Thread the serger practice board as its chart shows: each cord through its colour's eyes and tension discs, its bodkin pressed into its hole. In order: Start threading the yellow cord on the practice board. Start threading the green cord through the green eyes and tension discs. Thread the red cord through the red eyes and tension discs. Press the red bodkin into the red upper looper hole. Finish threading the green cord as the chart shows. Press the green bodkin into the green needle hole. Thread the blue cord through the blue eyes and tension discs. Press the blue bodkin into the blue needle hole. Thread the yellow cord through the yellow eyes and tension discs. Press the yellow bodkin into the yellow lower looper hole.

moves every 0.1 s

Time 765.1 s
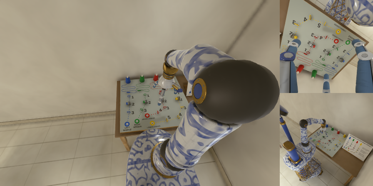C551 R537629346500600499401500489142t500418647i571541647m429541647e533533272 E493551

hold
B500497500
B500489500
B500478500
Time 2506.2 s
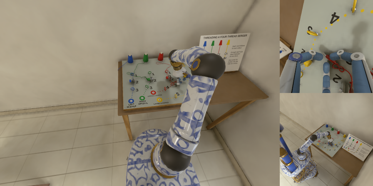C551 R584645391547588500412547500021t500482633i516509632m484509633e556556317 E494551

R502496500505509502500t500502499i498499499m503498499
R502495500506514504500t500502500i498499500m502499500
R502496500507515505500t500501500m501499500
R502498500507515505500t500501499i498499499m502499499
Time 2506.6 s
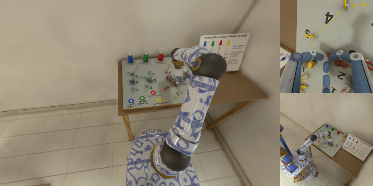C551 R584644391542591500411541519017t500483632i514508632m486508632e556555316 E494551

R502498500507516505500t500499500i500500501m501500500
R502498500506516505500t500501500i498499499m502499499
R502498500506516504500t500501501i499499501m501500501
R502499500506516504500t500501500i498499499m502499499
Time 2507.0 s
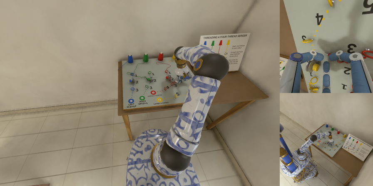C551 R585643391536593500416532544014t500484632i513507632m488507632e557555315 E494551

R502499500506516505500t500501499i498499499m502499499
R502499500506516505500t500501500i500500501m499500500
R502499501505516505500i500500501m499500501
R503499501504516505500
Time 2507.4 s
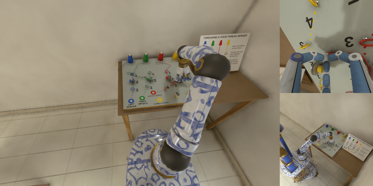C551 R585643391529596500428522566013t500485632i512507633m488507632e559555315 E494551

R503499500504516505500
R502499500505516505500e507501498
R501499500504516505500
R502499500503516505500
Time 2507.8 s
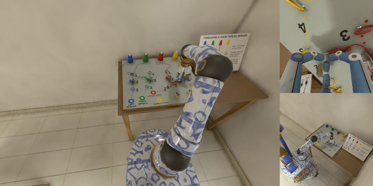C551 R586642391522597500446512583013t500485632i512507633m487507633e561556315 E494551

R502499500503517505500
R502500500503517504500
R502500500503517504500
R502499500503517505500
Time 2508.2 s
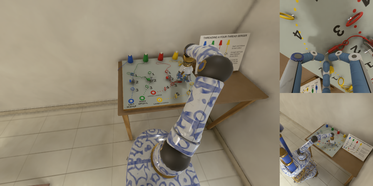C551 R587642391516599500469506595013t500485632i512507633m487507633e562557315 E494551

R503499500503516505500
R502500500502516505500
R502500500501517505500
R502499500501517505500
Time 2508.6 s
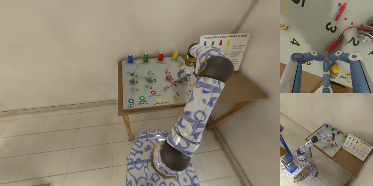C551 R587642391509600500494501600013t500485632i512507633m487507633e563558315 E494551

R502499500501517505500
R502500500501517504500
R502500500501517504500
R502500500500517505500
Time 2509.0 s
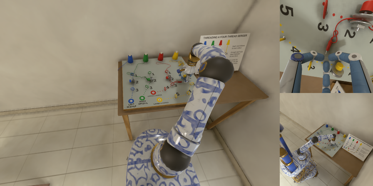C551 R588642391502600500520500598013t500485632i512507633m487507633e564559316 E494551

R503500500500517505500
R502500501500516505500
R502499500499516505500
R502500500499513504500
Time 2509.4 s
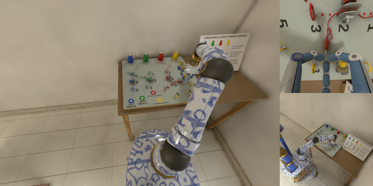C551 R589642391494600500544503590013t500485632i512507633m487507633e566561317 E494551

hold
hold
R500499500500500500500
hold
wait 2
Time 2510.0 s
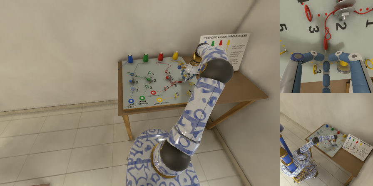C551 R589642391493600500549504587013t500485632i512507633m487507633e566561317 E494551

R499504500500499500500
R499508499500498500500
R500510499
R500510499
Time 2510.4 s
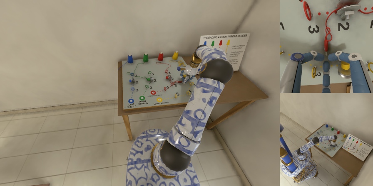C551 R589645391493600499547504588013t500485632i512507633m487507633e567562318 E494551

R500510499
R500508500
R500506500
R499504500
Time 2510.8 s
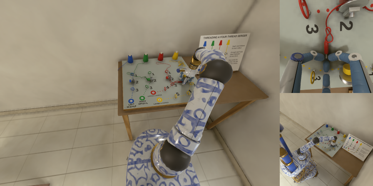C551 R589649391493600500547504588013t500485632i512507633m487507633e567562318 E494551

hold
R500501500
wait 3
Rt500505500i496498500m504498500
hold
Ri495497500
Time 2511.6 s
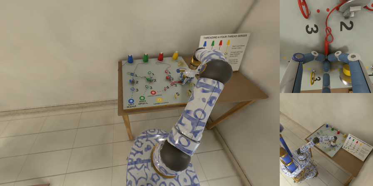C551 R589649391493600500547504588007t500489632i510506633m490506632e567563318 E494551

Rt500504500i495497500m504498501
Rt500504500
Rt500505500i496498500m504498501
Rt500501499i498499498m501500499
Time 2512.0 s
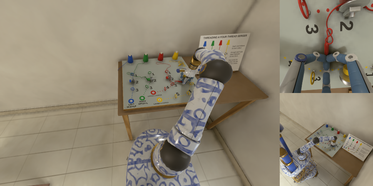C551 R589649391493600500547504588000t500492633i507504634m493504633e567562318 E494551

Rt500502497i496497496m503498497
hold
Rt500503498i495497497m504498498
hold
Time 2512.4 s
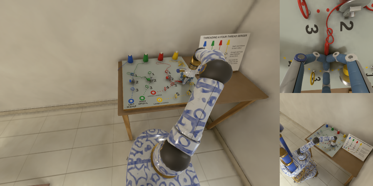C551 R589649391493600500547504588000t500492632i507504633m493504632e567563318 E494551

hold
hold
R500498500
R500496500
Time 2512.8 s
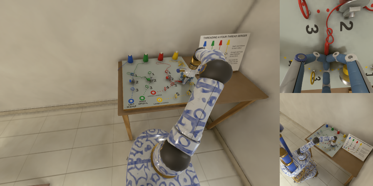C551 R589649391493600499547504588000t500492633i506504633m494504633e567562318 E494551

R500494500
R500494500
R500494500
R500494500
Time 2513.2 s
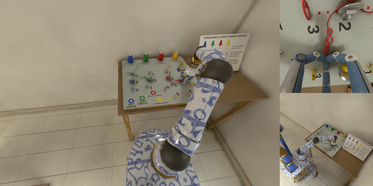C551 R589646391493600500547504588000t500492633i506504633m494504633e567562318 E494551

hold
hold
hold
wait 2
R498497501502496499500
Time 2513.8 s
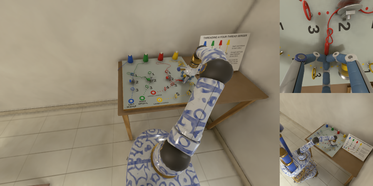C551 R589646391493600500547503588000t500492633i506504633m494504633e567562317 E494551

R496494502504492498500
R495493502505489498500
R495494502506487498500
R494494502507487497500
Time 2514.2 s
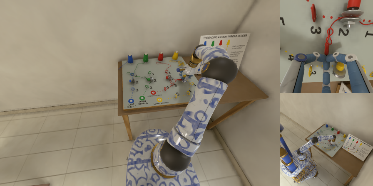C551 R586643392496600507530494595000t500492633i506504633m494504633e565558314 E494551

R494495502506487497500
R494495502506487497500e501492490
R493496503506487496500e500492489
R493496503506487496500
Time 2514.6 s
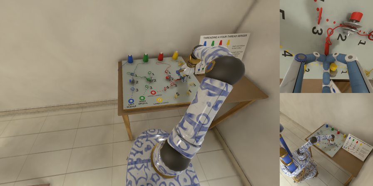C551 R584641394499599516510485598000t500492633i506504633m494504633e565554310 E494551

R493496503506487496500
R494496502506487495500
R494496502506487495500
R494496503506487495500
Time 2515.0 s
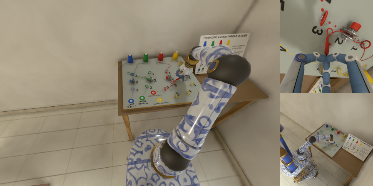C551 R581639395502597524489476596000t500492633i506504633m494504633e563551306 E494551

R493496503505487495500
R493496503505487494500
R494497503505487494500
R493497502505487494500
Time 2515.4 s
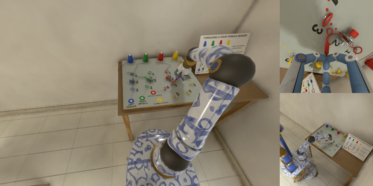C551 R578638397505594532468471590000t500492633i506504633m494504633e562548303 E494551

R493497503505488493500
R493497503505488493500
R492497503505488493500
R492496503505488493500
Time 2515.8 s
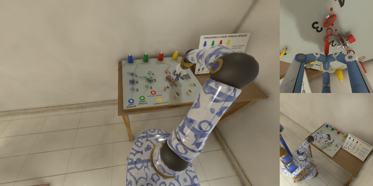C551 R575637398508591541449469580000t500492633i506504633m494504633e560546300 E494551

R492497503505488492500
R493497503505488492500
R492497503504488492500
R492497504504489492500
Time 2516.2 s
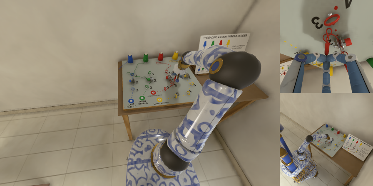C551 R572635400511587548431471567000t500492633i506504633m494504633e558544298 E494551

R491497504504491493500
R492498503502495496500
R495500503501498498500
R497500502
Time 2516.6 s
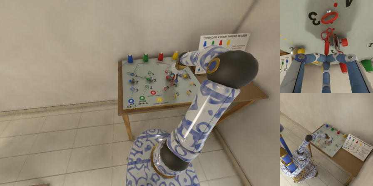C551 R569635402512585552425474561000t500492633i506504633m494504633e555543298 E494551

hold
hold
hold
hold
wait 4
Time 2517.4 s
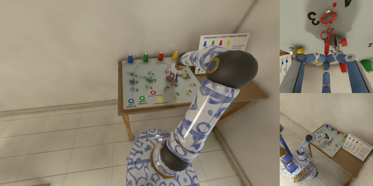C551 R569635402512585552425474561000t500492633i506504633m494504633e555543298 E494551

hold
hold
hold
hold
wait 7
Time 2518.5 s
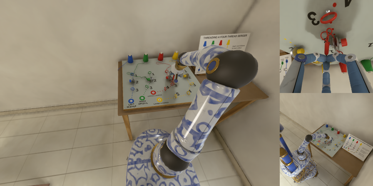C551 R569635402512585552425474561000t500492633i506504633m494504633e555543298 E494551

hold
hold
hold
hold
hold
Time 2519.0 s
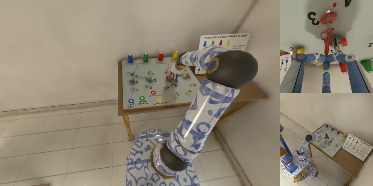C551 R569635402512585552425474561000t500492633i506504633m494504633e555543298 E494551

R500501499500499500500
R499502497
R498502496499499500500
R498502496499498500500
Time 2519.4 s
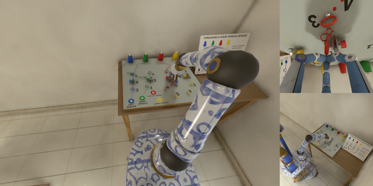C551 R568636400511585551424474560000t500492633i506504633m494504633e555543298 E494551

R498502496
R498502495499498500500
R498502495
R498503496499498501500
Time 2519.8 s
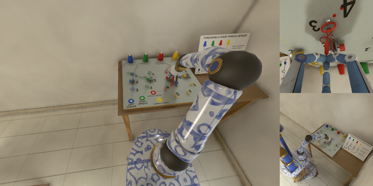C551 R567637398510586551423474558000t500492633i506504633m494504633e556542296 E494551

R497503496
R498502496500498500500
R498501496500497500500
R498502496499497500500
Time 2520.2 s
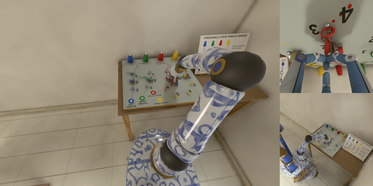C551 R566638397508586551421474555000t500492633i506504633m494504633e557542295 E494551

R498503495499497500500
R498502495499497500500
R498502496499498500500
R498502496499498500500
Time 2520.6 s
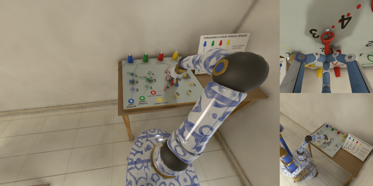C551 R565639395506587550419475553000t500492633i506504633m494504633e557542294 E494551

R498502496499497500500
R499502495
R499503495499498501500
R499502496499498501500
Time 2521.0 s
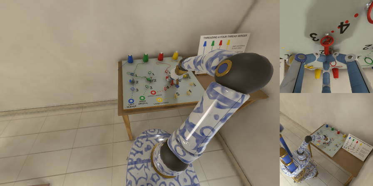C551 R565640393504587549417475550000t500492633i506504633m494504633e558542293 E494551

R499502497500498500500
R499501497500498500500
R500500498
hold
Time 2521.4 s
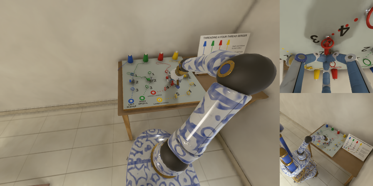C551 R564640392502587549416475548000t500492633i506504633m494504633e559542293 E494551

hold
hold
hold
hold
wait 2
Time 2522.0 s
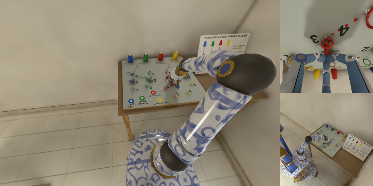C551 R564640392502587549416475548000t500492633i506504633m494504633e559542293 E494551

hold
hold
hold
hold
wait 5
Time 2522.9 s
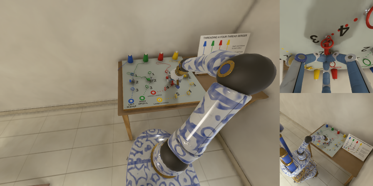C551 R564640392502587549416475548000t500492633i506504633m494504633e559542293 E494551

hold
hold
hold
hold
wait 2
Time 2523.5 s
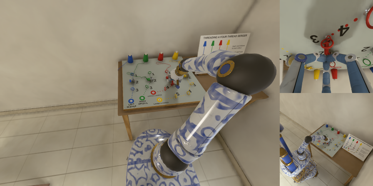C551 R564640392502587549416475548000t500492633i506504633m494504633e559542293 E494551

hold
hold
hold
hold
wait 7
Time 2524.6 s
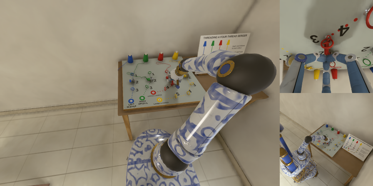C551 R564640392502587549416475548000t500492633i506504633m494504633e559542293 E494551

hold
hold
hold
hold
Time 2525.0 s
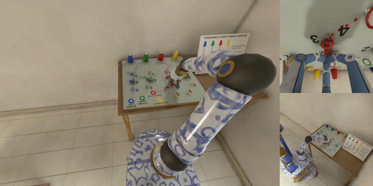C551 R564640392502587549416475548000t500492633i506504633m494504633e559542293 E494551

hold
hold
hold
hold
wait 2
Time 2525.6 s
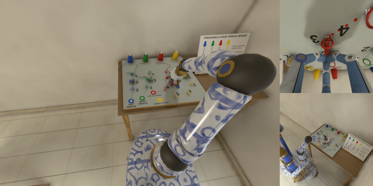C551 R564640392502587549416475548000t500492633i506504633m494504633e559542293 E494551

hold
R500501499498499500500
R499502498497498500500
R499502498497498500500
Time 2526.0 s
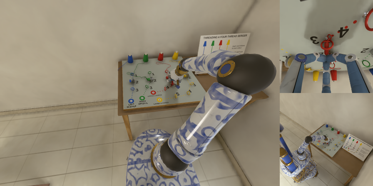C551 R564641391502589546415477547000t500492633i506504633m494504633e560542293 E494551

R499502498496498500500
R500502497496498500500
R499502497496498500500
R499502497496498500500
